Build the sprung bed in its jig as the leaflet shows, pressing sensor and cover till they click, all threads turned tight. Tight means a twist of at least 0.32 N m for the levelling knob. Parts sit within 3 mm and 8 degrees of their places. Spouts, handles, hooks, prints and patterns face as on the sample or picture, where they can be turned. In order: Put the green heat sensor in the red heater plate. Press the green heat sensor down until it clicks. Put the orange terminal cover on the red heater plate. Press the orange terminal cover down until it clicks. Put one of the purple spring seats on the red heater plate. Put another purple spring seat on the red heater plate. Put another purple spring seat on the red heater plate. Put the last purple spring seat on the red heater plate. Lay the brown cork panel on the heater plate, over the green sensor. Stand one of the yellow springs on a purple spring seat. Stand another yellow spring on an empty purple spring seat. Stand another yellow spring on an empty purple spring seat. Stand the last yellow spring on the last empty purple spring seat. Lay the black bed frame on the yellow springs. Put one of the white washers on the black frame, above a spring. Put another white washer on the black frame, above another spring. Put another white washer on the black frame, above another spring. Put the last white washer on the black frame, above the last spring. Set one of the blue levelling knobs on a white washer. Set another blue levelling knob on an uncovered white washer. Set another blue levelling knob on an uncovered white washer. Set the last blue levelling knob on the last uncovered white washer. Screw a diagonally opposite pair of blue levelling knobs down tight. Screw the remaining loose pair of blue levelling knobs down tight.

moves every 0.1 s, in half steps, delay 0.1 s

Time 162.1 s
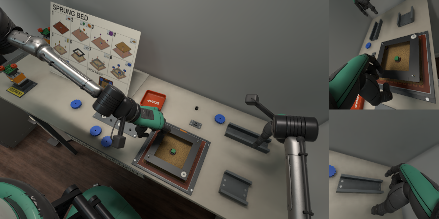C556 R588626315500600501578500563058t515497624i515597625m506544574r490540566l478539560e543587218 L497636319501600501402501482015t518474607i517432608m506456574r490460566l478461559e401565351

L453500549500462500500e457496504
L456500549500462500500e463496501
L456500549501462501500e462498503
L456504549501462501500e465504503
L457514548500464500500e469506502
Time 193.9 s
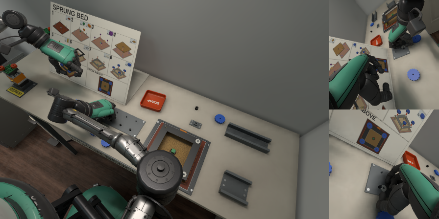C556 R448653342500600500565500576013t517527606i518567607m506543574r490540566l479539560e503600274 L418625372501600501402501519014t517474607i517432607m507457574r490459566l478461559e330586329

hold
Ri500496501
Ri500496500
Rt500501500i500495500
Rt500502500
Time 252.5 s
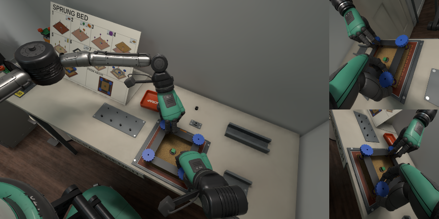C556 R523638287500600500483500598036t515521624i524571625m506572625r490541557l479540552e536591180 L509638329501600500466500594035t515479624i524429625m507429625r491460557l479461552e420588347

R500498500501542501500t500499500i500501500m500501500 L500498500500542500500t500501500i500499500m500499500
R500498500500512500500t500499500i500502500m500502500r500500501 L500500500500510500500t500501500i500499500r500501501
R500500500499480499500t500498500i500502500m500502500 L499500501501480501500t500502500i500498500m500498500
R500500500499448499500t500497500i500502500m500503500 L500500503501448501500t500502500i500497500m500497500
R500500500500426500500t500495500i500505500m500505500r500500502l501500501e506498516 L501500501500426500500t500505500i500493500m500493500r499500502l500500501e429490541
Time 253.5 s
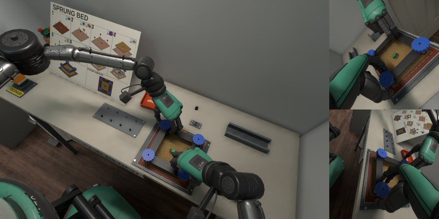C556 R523638287500600500429499570049t515514624i524579625m506579625r491540563l478539556e539592187 L509637329500600501418499557050t515486624i524420626m507421626r490461562l478461556e410583351

R500500500500420500500r500500502l500500502 L499500499500420500500r500500502
R501500501500422500500 L500498500500422500500r500500502l501500502
R501500501500424500500t500502500i500498500m500498500l501500502 L501498499500422500500t500498500i500502500m500502500r500499502l501500502e506462489
R500500500499422499500t500503500 L501498499500420500500t500496500
R500498500499420499500t500501500i500499500m500499500 L501498499501418499500t500499500
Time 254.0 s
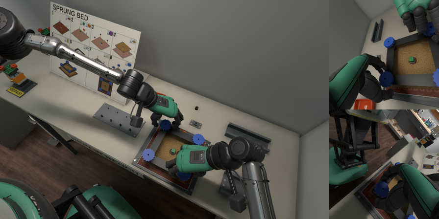C556 R523638287499600501400499505048t515515624i524578625m506578625r491541566l479539559e542597205 L509637329500600500401500488049t515485624i524421626m507422626r490460566l479461559e406569351

R500500500499432499500t500505500i500495500m500495500 L500500500501430499500t500495500i500506500m500505500
R500500500500450500500m500495500 L500500500500448500500m500505500
R500500500500470500500i500495500m500495500 L500500500500470500500t500495500i500506500m500505500
Rt500504500i500495500m500495500 Lt500501500i500507500m500506500
Rt500499500i500495500m500499500 Li500507500m500506500
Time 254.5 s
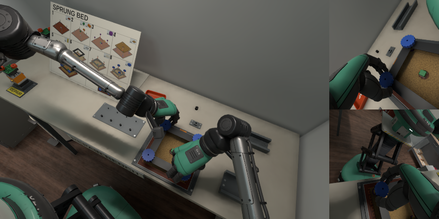C556 R523638287499600500409499459038t515520624i524573625m506573626r491541566l479539560e542598218 L509637329501600500417501444038t514481625i524428626m507428626r490460566l479461559e412566348

Rt500501500i499500500m500499499 Lt501497499i499503499m500501499
Rt500507499i499498500m500496499r500500499l500500499 Lt501489498i499503498m500502498r500500498l500500499
R500500500500510500500t500513498i499495499m500494498r499500497l500500497e505494490 L499500499500508500500t502484497i499505498m499504498r500500497l500500497
R499500499500524500500t500514497i499493498m500493498 L499498499500522500500t502484497i499507498m499506498r500500497e488498505
R500500500500546497500t501515497i499492498m500491498r500500497l501500497 L500498500499546501500i499508498r500500497l501499497
R500500500501568499500r500500497 L500498500499568501500r500500497
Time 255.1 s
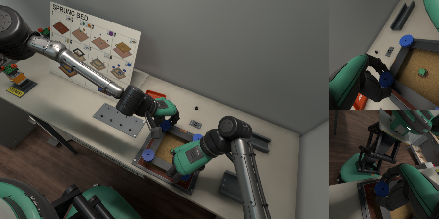C556 R523638287499600500406500467035t515521624i524571625m506572625r490540563l479539557e542597217 L509638329501600500413501450035t515479624i524429625m506429625r490460563l479461557e411567348

R499500499500578500500l501501498 L500498500500578500500t501490499i499507499m500504499r500500497l501499498
R500500500500580500500r500500497l500500498 L500498500500580500500t500489498m500505499r500500497l500500498
R500500500500580500500 L500498500499580499500t500487498i499508499l500500498
R501500499501580501500r500501497l500500498 L500500500499582499500t500486497i499509498m500506498r500499497l500500498
R501500499501580501500e487480425 L499500501499582499500l500499498
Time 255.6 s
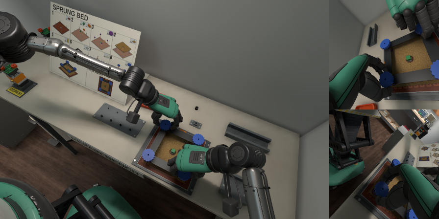C556 R523638287500600500406500533035t515521624i524570625m506571625r490540559l479539554e542596200 L509637329500600500401500515035t515480624i523429626m506430625r490460559l479460553e405574352

R501500499501582499500 L500500500500584500500
R501500499500584497500r500501498l500501499 L500500500500584500500r499499499e547538486
R501500499500584500500 L500500500500586500500
R501500499500584500500 L499498501500586500500
R501500499500584500500t501514497i499494499r499501499l500501499 L499498501500584500500t499488497r500499499l500499499
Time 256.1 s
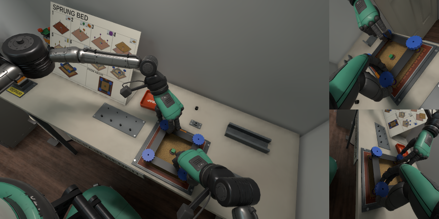C556 R523638287500600500454500589035t515521624i524571625m506571626r490542556l478541552e538591183 L509638329500600500439500579035t515479624i524429625m506429625r490459557l479459552e414586350

R501500499501572499500t500506499i500497500m500496499r500501500 L500500500500572500500t500494499i500504499m500503499e571502459
R499500499501554499500t500499500i500499500m500499500r500500501l500500501 L500500500501556499500t500501500i500501500m500501500r500501500l500501500
R500500500i500501500m500501500r500499501l500499501 Lt500501500i500499500m500499500r500501501l500501501
R500500500500496500500t500498500i500501500m500501500r500499500 L499500501501496501500t500502500i500498500m500498500
R500500500497464500500t500498500i500502500m500502500 L499498501501462501500t500502500i500498500m500497500
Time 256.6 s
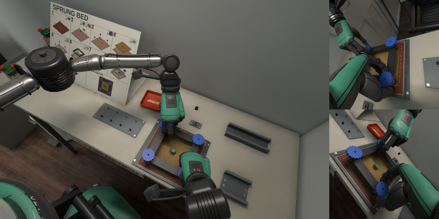C556 R523638287500600501507499600037t515520624i524572626m506573626r490542557l478541552e536590178 L509638329501600500490500599038t515481624i524428626m506428625r490459557l478459551e429588341

R499500499497436500500t500497500i500503500m500503500 L499498501500436500500t500503500i500497500m500497500
R499500499500420500500t500495500i499507500m500507500r500500503l501500502 L500500500500420500500t500504500i500494500m500494500r500500503l501501502e426488541
R500498500501416501500i500505500m500505500r500499504l501498503 L500500500500416500500r500501504l501502503
R501498501500416500500m500503499l501499505 L499498499500416500500i500497500l501501506
R501500501500416500500r500499505e519512559 L499498499501416499500r500500505l500501504e444460519
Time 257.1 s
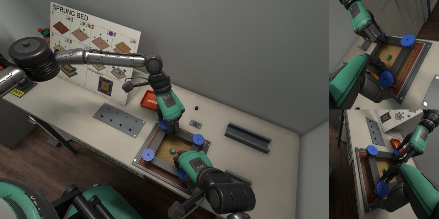C556 R523638287500600500453500589049t515515624i524579626m506579626r490541559l478540554e538592182 L509638330500600501438499579048t515485624i524421626m506422625r490459560l478460554e415586350

R500500500500418500500l500500503 L500498500500418497500r500500504l500500504
R500498500500418500500r500500504 L499498499499420499500r500499503e476434500
R499500499500420500500l500500502 L499500499500420500500r500500502
R500500500500424500500r500500502 L499500499500422500500e503448489
R501500501500424500500t500501500i500499500 L500498497500422500500t500499500i500501500e512482492
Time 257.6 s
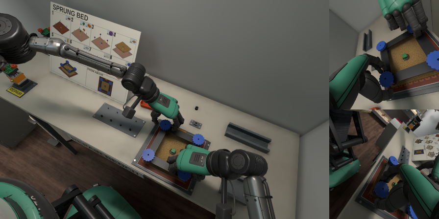C556 R523638287500600500405500533050t515514624i524579626m506580625r490540565l478539558e542596199 L509638329500600501401500516050t515485624i524421626m506421625r490459565l478461559e405571351

R499500501500420500500t500505500i499497500m500498500r499500500 L501498499500418500500t500494500i500503500m500503500
R499500501500424500500t500501500i500499500m500499500e499500566 L501498501501422499500t500496501i500504500m501504500
R500498500499440499500t500505500i500494500m500495500 L501498501501438499500t500496500i500506500m501505500
R501498499499464499500t500504500 L501498499500464500500t500496500i500506500m500505500
R499502499499496499500i500494500m500495500r501500500 L501500499500496500500t500496500i500506500m500505500
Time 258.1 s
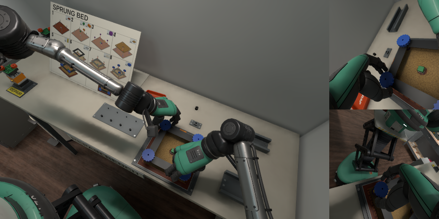C556 R523637287499600500406499467045t515517624i524576626m506577625r490540566l478539559e542597216 L509637329501600500413501452042t515481625i524425626m507424625r490460566l478461559e411567349

R500500500501528499500t499504500i500494500m500495500 L500500500500526500500t500501500i500506500m500505500
R500500500501558499500t500499500i500494500m500495500 L500500500499556501500i500501500m500505500e468506513
R500500500500576500500t500501500i500498499m499500500 L499500499499576501500t501497499i500503499m500501499
R500500500500582500500t501506499i499496499m500498499l501500499 L499500499500582500500t501490499i499505499m500502499r500500499l501500499
R501500499500582500500t502513497i499494498m500496498r500500497l501500497 L499500499499580499500t501486498i499509498m500506498r500500497l501500497
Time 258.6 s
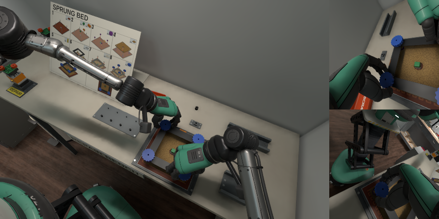C556 R523638287500600500400500497037t515519624i525571626m506572625r490540566l478539559e542597209 L509637329500600500402500480037t515481624i524428626m506429626r490460566l478461559e407569350

R501500499500580500500t502515497i498492498m500494498 L500500500499580499500t501485497i499510498m500508498
R500498500503580500500r500500497l501500497 L499500501499580499500i499511498r500500497l501500497
R500498500503582500500t502512498r500500497l500500498 L499500501500582500500r500500497
R500498500500584500500l500500498 L500500500500584500500l500500498
R500498500500584500500t501511498r499500497l500500498 L500500500500586500500r500500497l500500498e554536482
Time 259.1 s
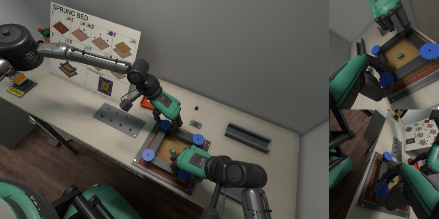C556 R523638287500600500424500565035t515522624i524571625m506572625r491540562l479539556e540594190 L509637329500600500413500550035t515479624i524429626m507430625r490460562l479461555e407582352

R500500500501584499500t501512497i499491498r499500497l500501498e484476450 L499500501499586499500
R501498499501584499500l500501498 L499500501500584500500r500499497l500499498
R501498499500580500500t501509499i499494499m500496499 L499500501500580500500t500490498i499507498m500505498r500499499
R500498500501564501500t500502500i499498500m500499500r500500501l500499501 L499500501500564500500t500497500i500502500m500502500r500500501l500500501
R500498500500542500500t500499500i500501500m500501500 L499500501500542500500t500501500i500499500m500499500e544494471
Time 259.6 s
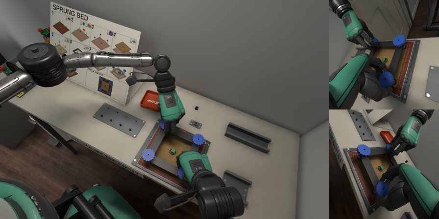C556 R523638287500600500490500599035t515522624i524571625m506572625r490540558l478540553e536590179 L509638329500600500472500596035t515479624i524429626m507429625r490459558l479460553e424589345

R500498500500510500500t500499500i500501500m500501500 L499500501501510501500t500502500i500499500m500499500
R500500500500480500500t500498500i500502500m500502500 L499500501503480500500t500502500i500499500m500498500
R500500500500448500500t500498500i499502500m500502500 L499500501503448500500t500502500i500498500m500498500
R497500500500426500500t500495500i499507500m500505500r500500502l501500501 L499500501500426500500t500506500i500492500m500493500r500500501l500500501
R499500501500418500500i500506500l501500502 L500500500499418499500t500505500i499493499r500500502l501501502e422486539
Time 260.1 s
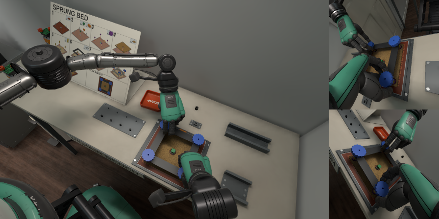C556 R523638287500600500489500599040t515519624i524574626m506575625r490540560l478539554e536590179 L509638329500600501472499596040t515481624i525426626m507426626r491460560l479460554e424588345

R500500500500418500500i500504500r500500502 L500498500499416499500t500503500i499496499l500501504
R500498500500416500500t500498500r500500502l500500502 L500498500500416500500r500500502
R500498500500416500500r500500502 L499498499500418500500i500501500r500500502l500500503e453454514
R500500500500418500500r500500502l500500502 L499498499500418500500
R500498500500420500500r500500502 L499498499500420500500r500500502
